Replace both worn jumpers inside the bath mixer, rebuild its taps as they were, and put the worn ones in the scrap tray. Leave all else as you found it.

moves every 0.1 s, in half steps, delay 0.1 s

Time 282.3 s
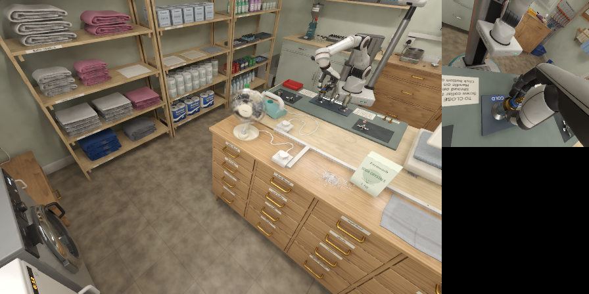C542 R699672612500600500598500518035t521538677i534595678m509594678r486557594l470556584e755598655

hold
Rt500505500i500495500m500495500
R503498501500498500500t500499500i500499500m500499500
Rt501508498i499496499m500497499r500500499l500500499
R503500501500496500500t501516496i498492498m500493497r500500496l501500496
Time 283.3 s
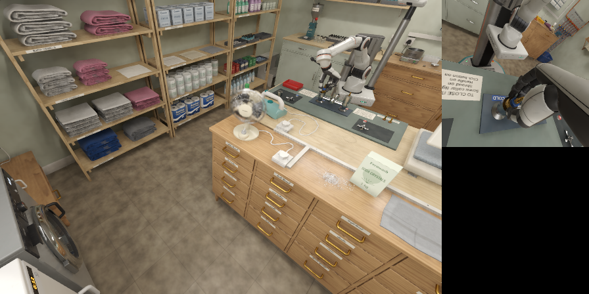C542 R699672612500600500594500533024t522544676i534589678m508589677r486557587l470557578e756598653

R503498501501424502500i498489497r500501496l500501497
R503498501501410502500
R503498501503402501500r499501496l500501497
R503498501503400501500
R503498501503396501500
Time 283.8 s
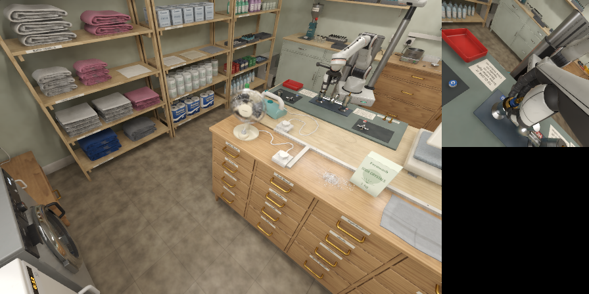C542 R699672612501600499542500591024t522544676i534589678m508589677r486558582l470558574e764595649

R503498501501398502500t500521494r500502498l500501498
R501498502502400504500
R501498502500398504500
R501498502499398503500r499502499
R503498503499402503500
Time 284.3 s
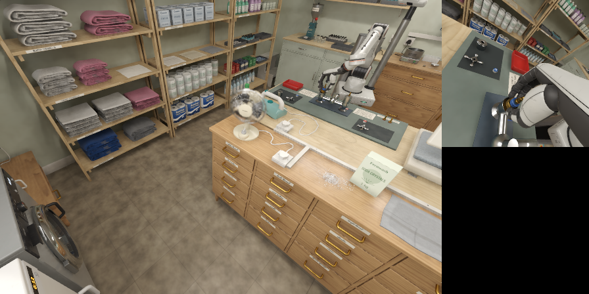C542 R700672612501600500448500586024t521544676i534589678m508589677r486560579l469559572e784581660

R503498503499402503500
R502498504499402503500
R502498504498404501500
R502498504498412501500
R503498503496426502500
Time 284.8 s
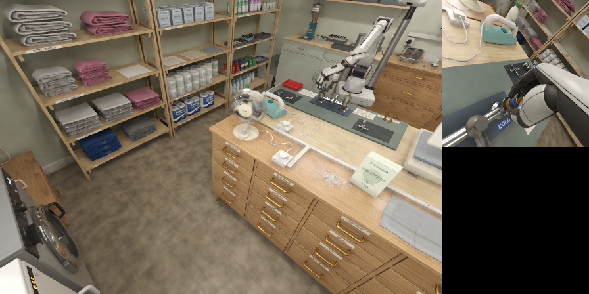C542 R700672612502600501400501510024t522544676i534589678m508589677r485561579l469560572e801574681

R503498503496438502500
R501498502496448502500
R501498502496458502500
R501498502496462502500
R501498502497466499500
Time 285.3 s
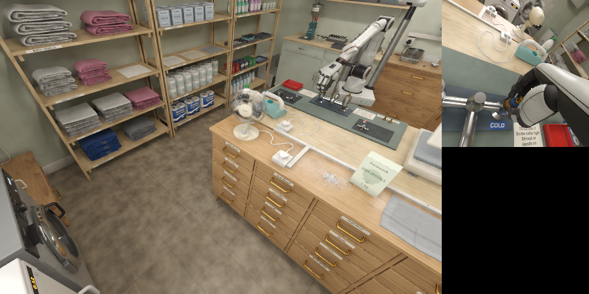C542 R700672613500600501409501458024t522544676i534589678m508589677r485561579l469560572e807573687

R501498502497468499500
R501500502497466499500
R501500502497466499500
R501500502499464498500
R501500502500460500500
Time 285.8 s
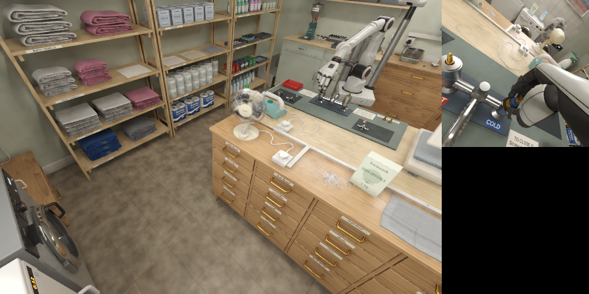C542 R700672613500600501428500430023t522544676i534589678m508589677r485561579l469560572e806573687

R501500502499456498500
R500498500499452498500
R502498499497444499500
R501498502497438499500
R500500500499430498500
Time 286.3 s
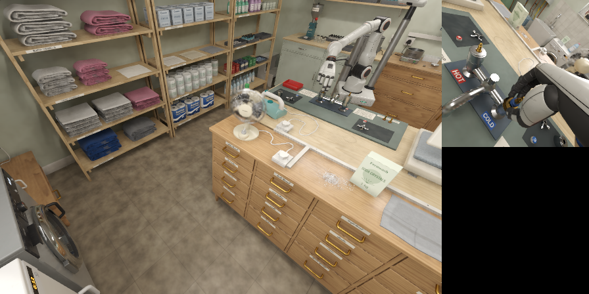C542 R700672613499600500469500405024t521544676i534589678m508589678r485561579l469560572e798574683

R500500500501424497500
R500498500501416497500
R502498499501412497500
R502500499501412497500t500521493m501490496
R502500499503410497500
